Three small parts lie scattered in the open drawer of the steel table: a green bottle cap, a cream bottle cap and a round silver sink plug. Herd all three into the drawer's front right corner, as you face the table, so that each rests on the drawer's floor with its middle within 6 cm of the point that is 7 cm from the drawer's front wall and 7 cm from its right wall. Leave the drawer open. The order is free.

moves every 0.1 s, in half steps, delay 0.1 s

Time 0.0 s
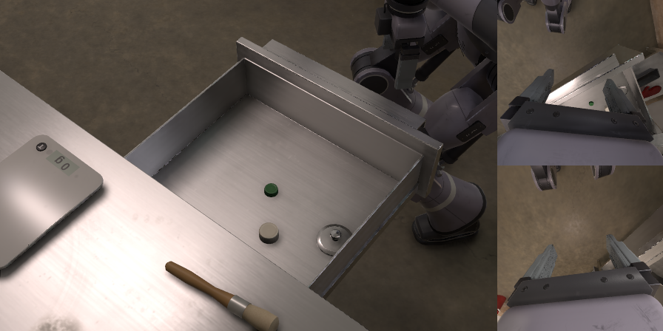C552 R526718551500600499507499400094e522665624 L558715472500600500507500400094e608672421

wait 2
L498500501500496500500
L496500500502492499500
L493500499503486501500
L490500498503480503500e502508499
L489500496503474501500e497516497
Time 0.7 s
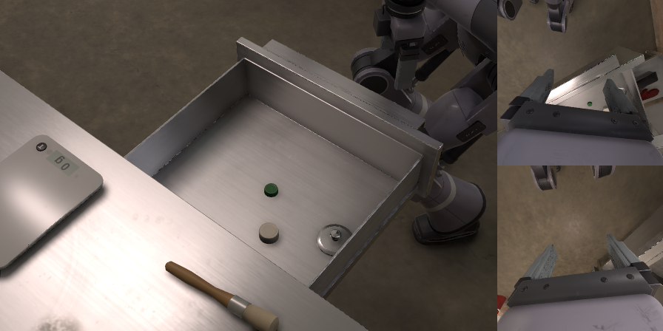C552 R526718551500600499507499400094e522665624 L557715472500600501513501401094e608672421

L488502497504468500500e495516498
L483502496506464499500e494510501
L479502496507458501500e495514498
L479504496507454501500e493516499
L476502495506450499500
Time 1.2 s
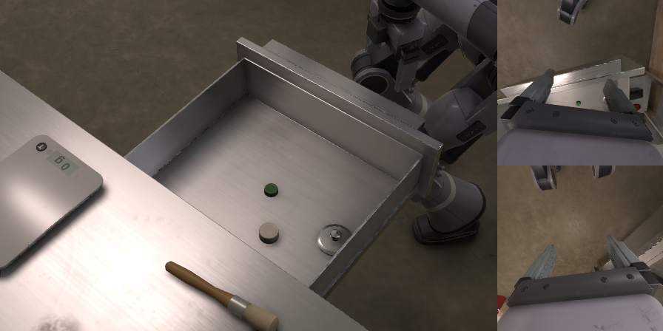C552 R526718551500600499507499400094e522665624 L553716471498600505543505410094e607676421

L473504494508446499500
L472506495509442496500
L472506495509438496500
L467506495509434496500e487520499
Re502498499 L467506495508432494500e483514501
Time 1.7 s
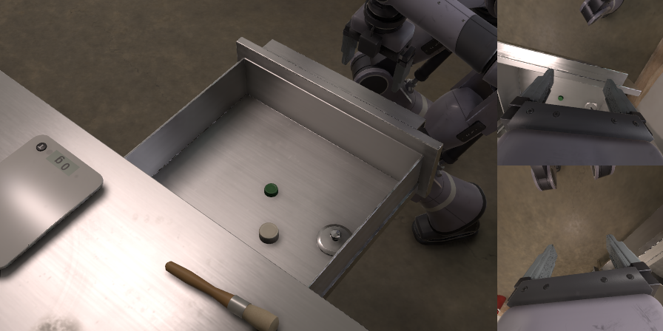C552 R526718551500600499507499400094e522665624 L546717469496599511582510443094e604681420

L465508495508430492500e476516500
L463508494507426491500e474516500
L463510494507426491500e472510501
L461510495507426491500e473508503
L461508495506424489500e469510505
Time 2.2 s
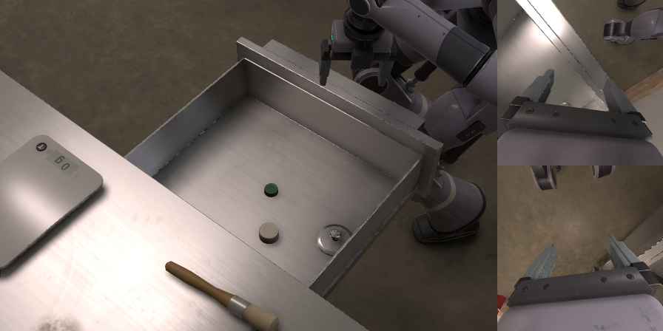C552 R526718551499600499507499400094e522665624 L537719467494599515600505505094e598685421

L461510495503424488500e469506503
L461510495502422488500e467502505
L458508494500422489500e466502506
L461508495500424489500e469496505
L460508493498424490500e466492508
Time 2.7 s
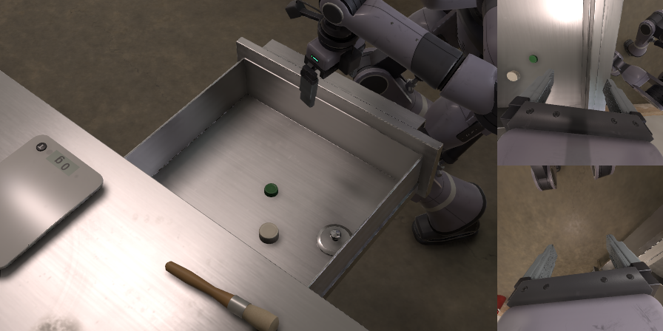C552 R526717551499600499507499400094e522665624 L526722466494599513572495569094e589686422

L461504491497424493500e470490506
L463504490495424493500e467490510
Re501500502 L462504488493426494500e469488509
L464502487492428497500e469480509
L465498485491430500500e473480507
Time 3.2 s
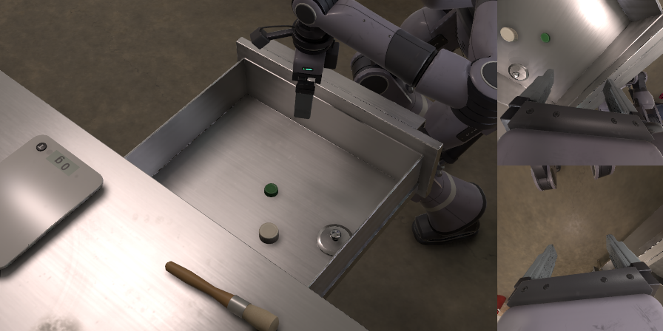C552 R526718551499600499507499400094e522665624 L516724463494600506511495599094e580684424

Re500500500 L469496483491432500500e474480509
Re500502500 L470496480492434501500e476478510
L472494480490436502500e480480509
L473490479489440505500e479476511
L475490478490444507500e482478510
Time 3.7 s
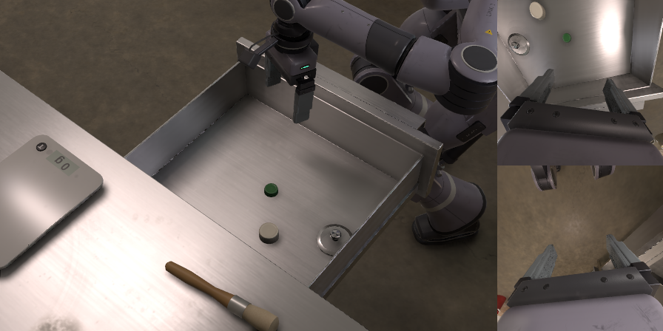C552 R526718551500600499507499400094e522665624 L508722458494600493451503587094e573678427

L477490477491448508500e488480507
L480488478491452508500e485474511
L480488480491456508500e487476510
L483488481491460508500e489482509
L488488481492466508500e493486505
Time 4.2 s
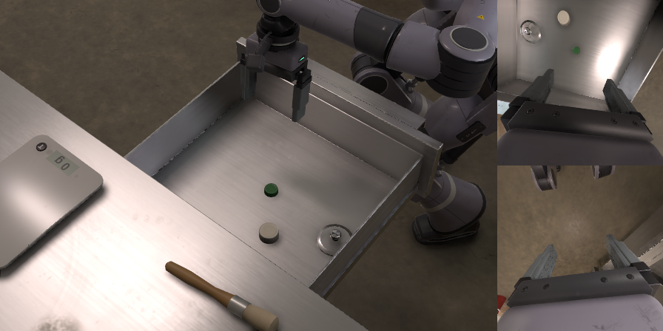C552 R526718551500600499507499400094e522665624 L502720452492598481416504555094e570672429

L491490484494472507500e493488505
L492490486494476507500e495488504
L493492490495482504500e497492503
L495494493497488503500e497492503
L497498497499494503500
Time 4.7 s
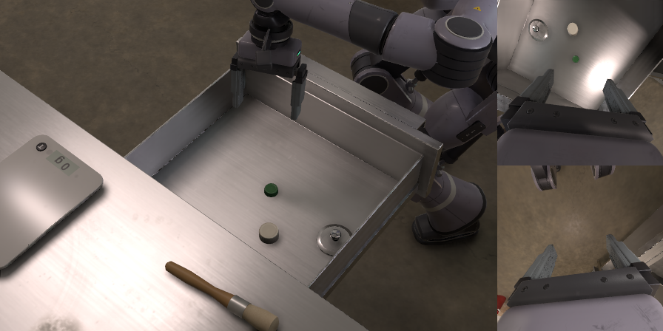C552 R526718551500600499507499400094e522665624 L499717448492596473405501532094e568669431

hold
hold
L500526496502490499460
L501552493504478498460
L502572490506472498460
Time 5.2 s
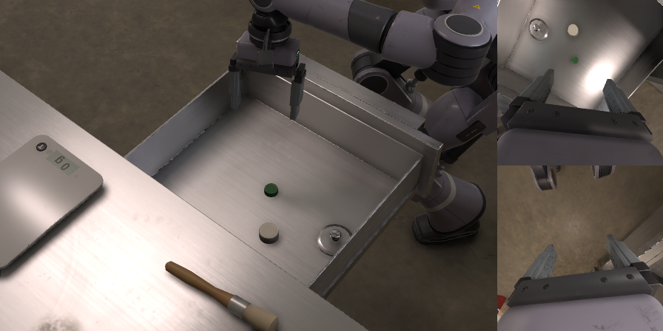C552 R526718551499600499507499400094e522665624 L499718448492596473404500527094e568669431

L503580492508470499500
L502584490508468499460
L502586490506468499460
L501582493507470501463
L501576493507472501500
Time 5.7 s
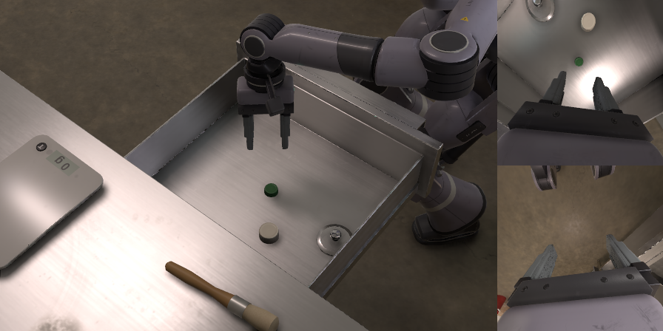C552 R526718551500600499507499400094e522665624 L500739445501597477400500499037e566676431

L501560493504478500500
L500542496504486500500
L500520500503494501500
hold
hold
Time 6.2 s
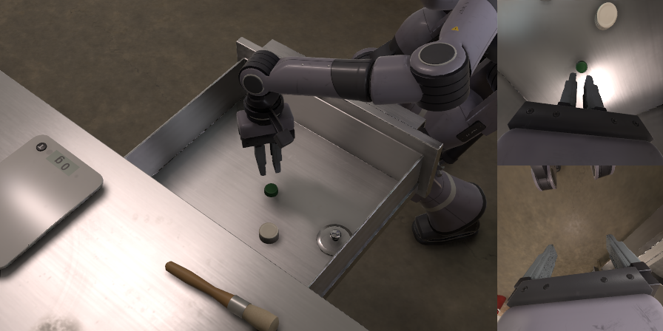C552 R526718551500600499507499400094e522665624 L500753443503598482402500482017e565682431

L500500500500500500500
L500500496
L503504472
L507510447e517498488
L510522439e521500489
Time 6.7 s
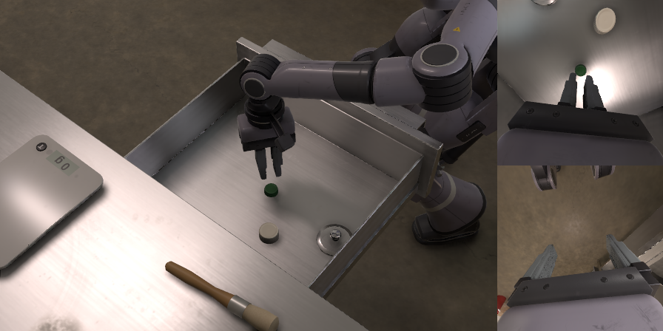C552 R526718551500600499507499400094e522665624 L501754440503598482402500482017e566682431

L508530448
L504540470
L501542493
L496526517
L495508533501498502500
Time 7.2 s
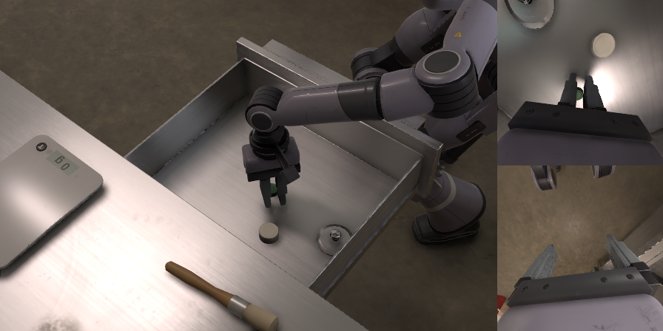C552 R526718551500600499507499400094e522665624 L502763431504598482402501482017e568684430

L489500555503496501500
L485500572504494500500
L480500580504492500500
L482500584504492500500
L480500585504494500500
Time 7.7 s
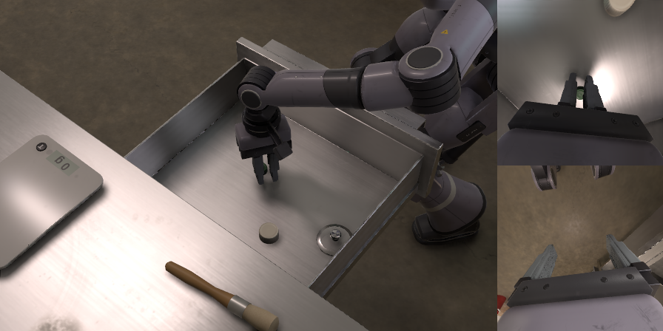C552 R526718551500600499507499400094e522665624 L498763448503599485403500477017e562685433

L480500585506494499500
L479500581507496501500e463500531
L479500577507498501500e464498533
L480500570505498502500
L485502561505498502500
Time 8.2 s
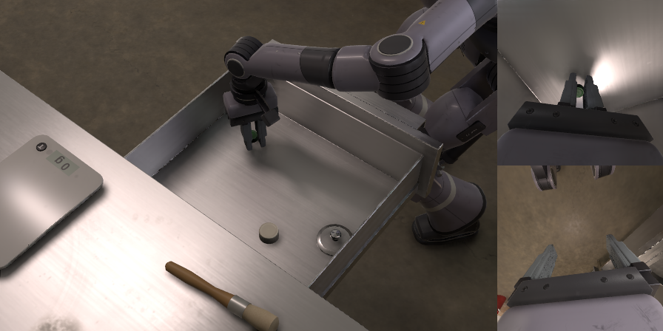C552 R526717551499600499507499400094e522665624 L492763470503599490404500474017e552686442

L487502549505498502500
L488500538
L494500522
L499500507
hold
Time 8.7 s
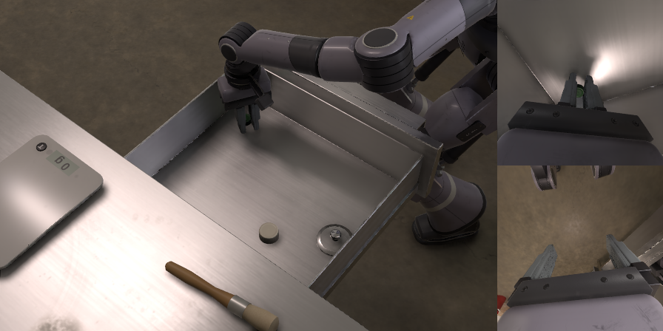C552 R526718551500600499507499400094e522665624 L490763480502600493404500473017e547687447

hold
hold
L501472493
L505450481500500500507
L507452456498502501500
L512474432496506500500
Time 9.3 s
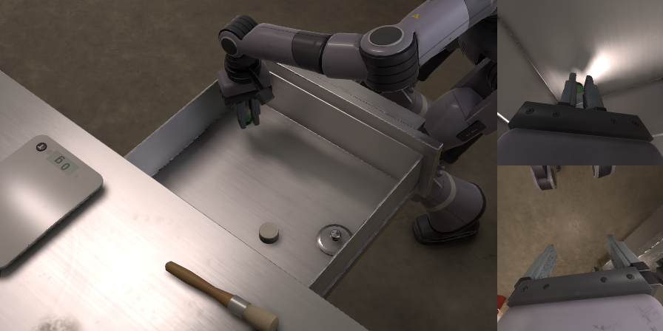C552 R526718551500600499507499400094e522665624 L490758478501600493404499473017e548685445

L513486409495508498500
L514494396493510499500
L514496387493510499500
L516498386493510499500
L517498388493510499500
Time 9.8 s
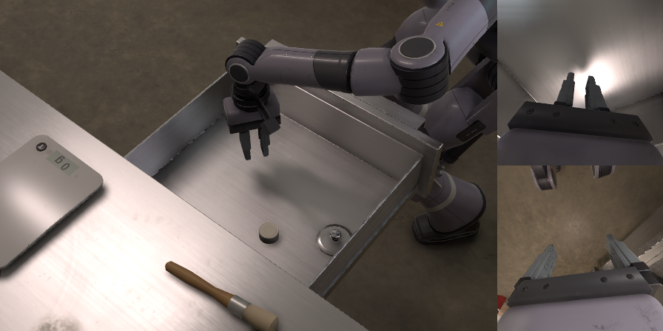C552 R526718551500600499507499400094e522665624 L494754451502599487402500481024e558682436

L515498389491510500500e533494477
L513498394491510500500e527492482
L512498403491510500500
L510500424493508499500
L507500447496506500500
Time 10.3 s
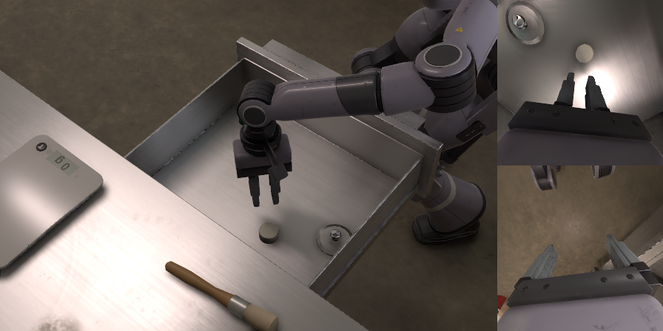C552 R526718551500600499507499400094e522665624 L499753423502598480401500490024e567682430

L502500475
L501500493
hold
hold
L502504469
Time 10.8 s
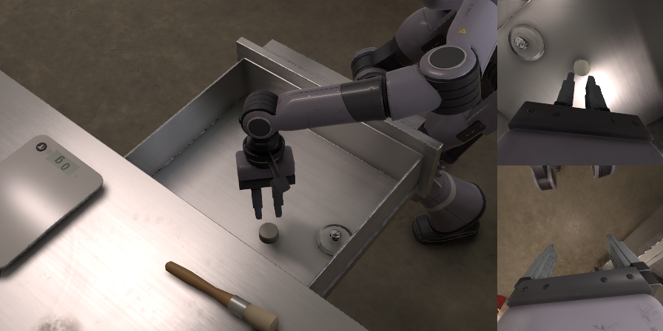C552 R526718551500600499507499400094e522665624 L499753419502598479400500492024e568682429

L502512440
L505524430
L504530444
L502536469
L498538496
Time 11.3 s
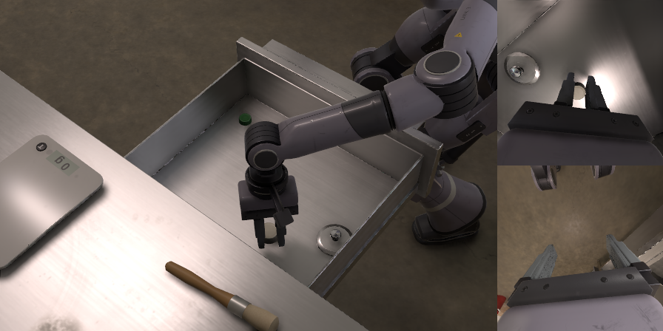C552 R526718551500600499507499400094e522665624 L501758405502598479400501492024e568684430

L499524522
L499508542501500502500
L496498567503502501500
L495498585504504500500
L494500592504506500500
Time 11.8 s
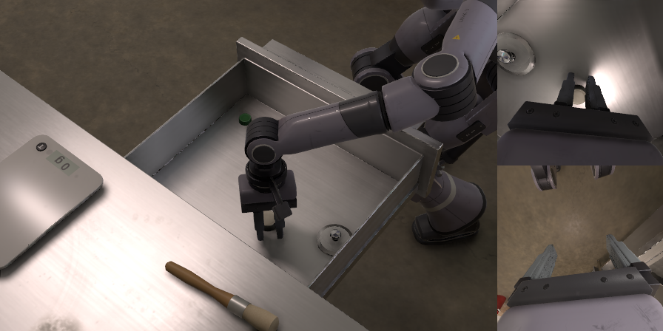C552 R526718551500600499507499400094e522665624 L500762416501598480400500493024e567686430

L497500593504506500500e487488506
L498500595504506498500e482488510
L498500595506504498500e483498512
Re500504500 L499500592508506499500e482504514
L497500593510508498500
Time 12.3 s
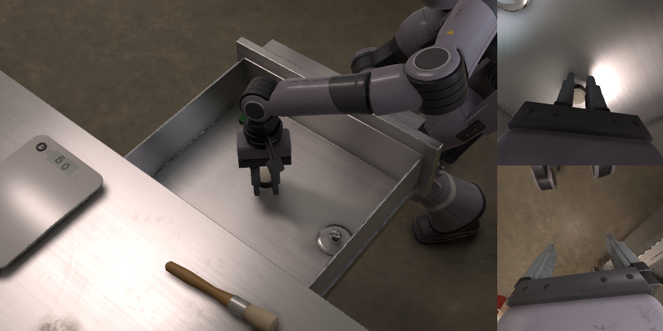C552 R526717551499600499507499400094e522665624 L498762441501599484400500498024e564684432

L498500590510508498500
L498500590512508497500
L500502585512506497500
L498500580510506498500
L500500570510506498500
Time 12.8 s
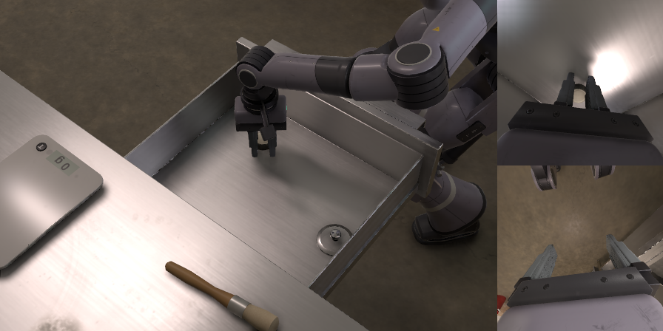C552 R526718551500600499507499400094e522665624 L497763464502600494400502505024e558686436

L500500561507506497500
L499500553507506497500
L499500544
L500500524
L500500509502500499500
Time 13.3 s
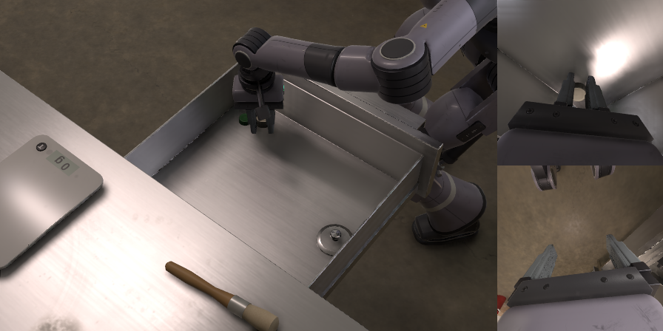C552 R526718551500600499507499400094e522665624 L497763479503600499400503509024e553687441

hold
hold
L500476491
L505454481498500501490e513472485
L514454461492500501500
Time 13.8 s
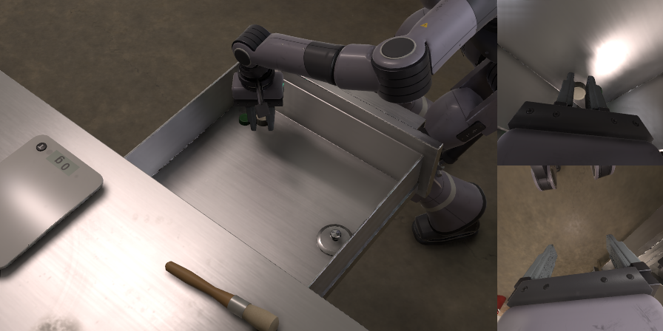C552 R526718551500600499507499400094e522665624 L497760478504600500400504509024e553686441

L527474442485498500500
L539488420478496499500
L545492408473496499500
L550494404473496499500
L550496404474496500500
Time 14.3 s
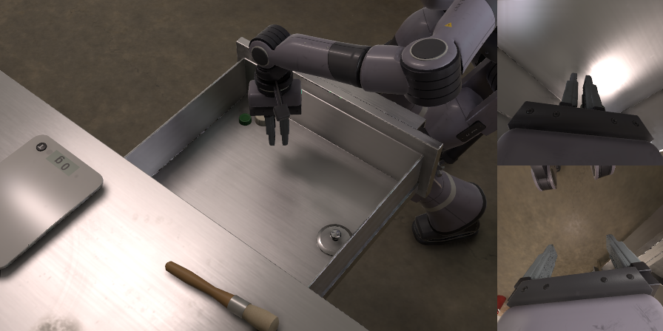C552 R526718551500600499507499400094e522665624 L506754459504598483400505506014e562681433

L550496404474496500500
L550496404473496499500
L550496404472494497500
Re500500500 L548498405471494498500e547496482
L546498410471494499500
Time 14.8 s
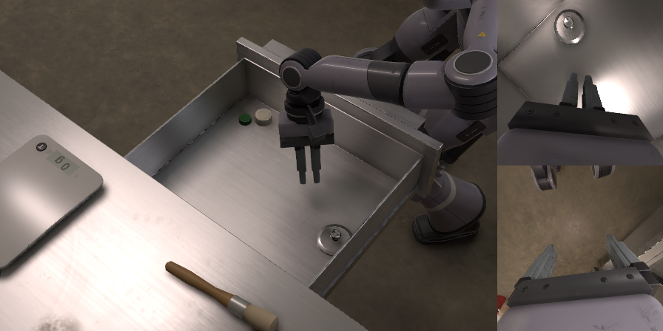C552 R526718551500600499507499400094e522665624 L520753434506591460400507500014e577681426

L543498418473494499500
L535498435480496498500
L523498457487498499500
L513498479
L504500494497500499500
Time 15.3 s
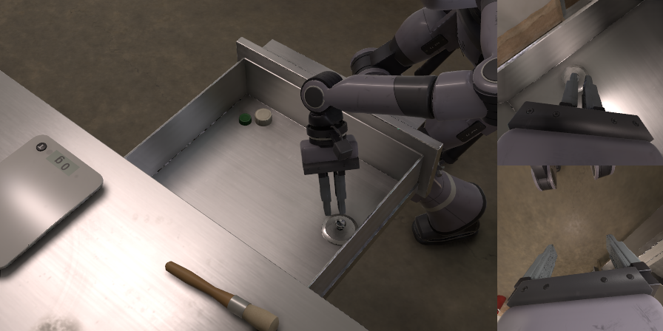C552 R526718551500600499507499400094e522665624 L529752417508583444400507495014e587681422

hold
hold
L510502502506486504500
L519504505512472508500
L524504505513464510500
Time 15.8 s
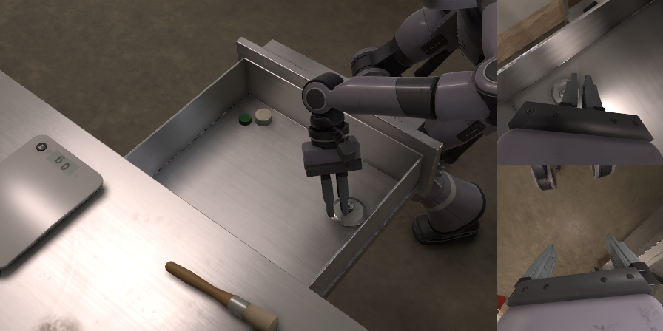C552 R526718551500600499507499400094e522665624 L531752417511584447401506489014e587681422

L522504506513464510500
L523504507515466509500
L523506507515466509500
L523506507515466509500
L522508506514466507500
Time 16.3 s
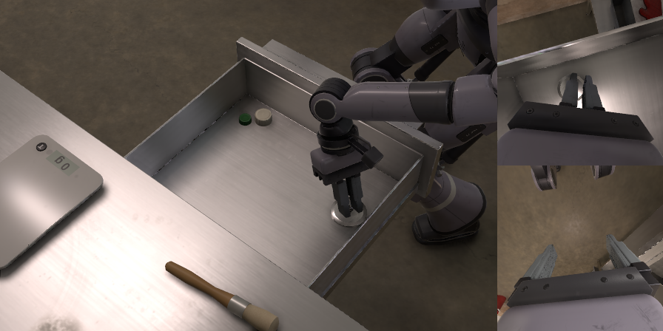C552 R526718551500600499507499400094e522665624 L537754419518591462409500458014e593682421

L519514505511472506500
L517522504509480505500
L505526507506488504500
L493524514
L478514529501498502500
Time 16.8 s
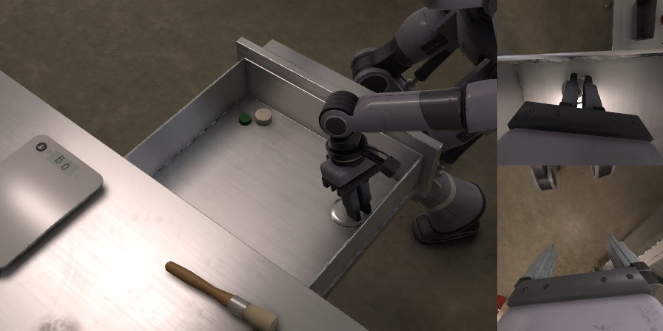C552 R526718551500600499507499400094e522665624 L540759421519595474419500442014e597683421

L464504542503498501500
Re500500500 L450500556503498501500e439492511
L444500566505496502500
L439500570506494504500
L439502570506494504500
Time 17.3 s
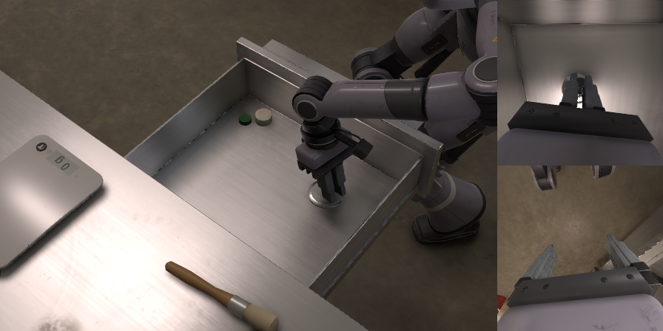C552 R526718551500600499507499400094e522665624 L529760434518596477421500439014e584682423

L436502569503496503500
L438500568503498503500
L436500569503498503500
L437500567503498501500
L440502563503498501500e435500546
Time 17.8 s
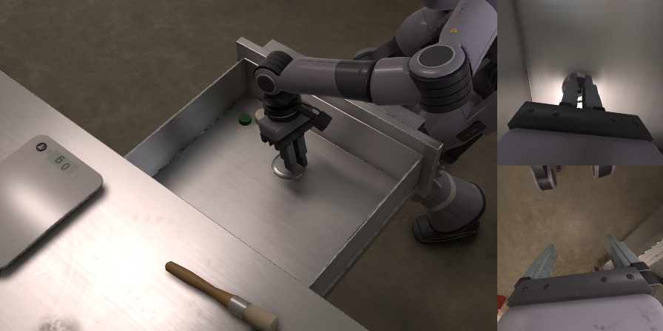C552 R526718551499600499507499400094e522665624 L512760452516597480423500437014e565683431

L442500558
L450500550
L456500543503500501500
L463500536
L469500529
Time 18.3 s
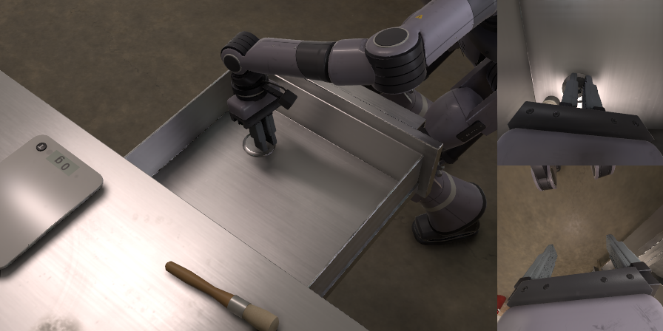C552 R526718551499600499507499400094e522665624 L498760465516597482423500436014e550684443

L484502518501500502500
L494502507
hold
L500500500
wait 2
L504476494
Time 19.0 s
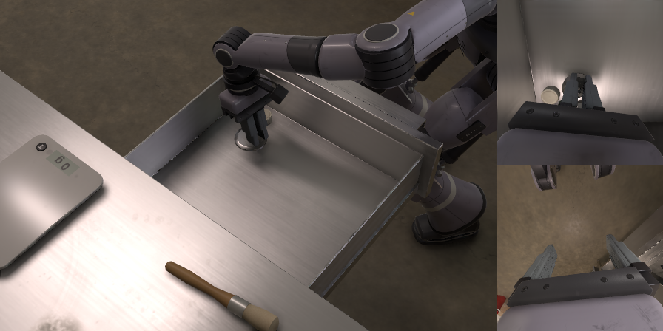C552 R526718551500600499507499400094e522665624 L494760469515597482423500436014e547684447

L507450491500500500540
L506428493503500503540
L506416498507500506540
L508408503509500507540
L514406511509500507540
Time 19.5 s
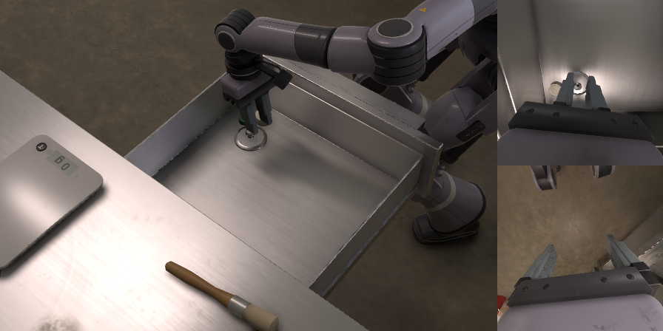C552 R526718551500600499507499400094e522665624 L496746467513598484423500436041e551678442

L515412515507500506540
L516424517507500506500
L513444514e511474495
L508462509503500501500
L504480505
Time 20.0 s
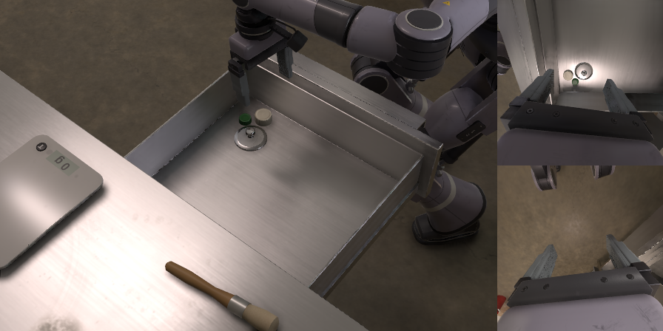C552 R526718551500600499507499400094e522665624 L499725471507599491424500436094e557670438

hold
hold
hold
hold
hold
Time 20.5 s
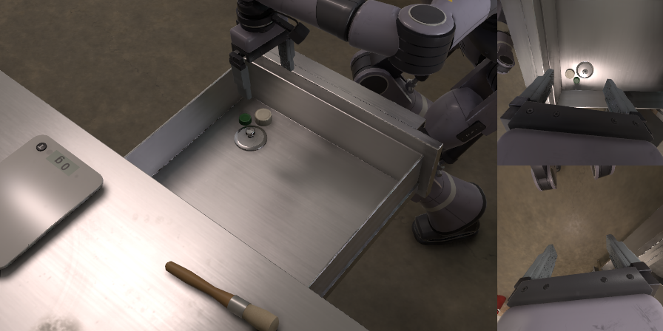C552 R526718551500600499507499400094e522665624 L500723472507599492424500436094e557669438

hold
hold
hold
hold
hold
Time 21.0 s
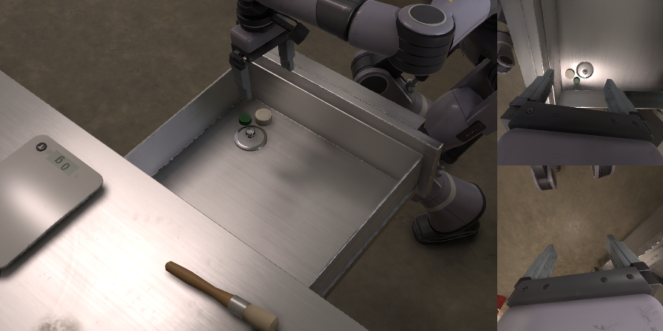C552 R526718551500600499507499400094e522665624 L500723472507599492424500436094e557669438

done
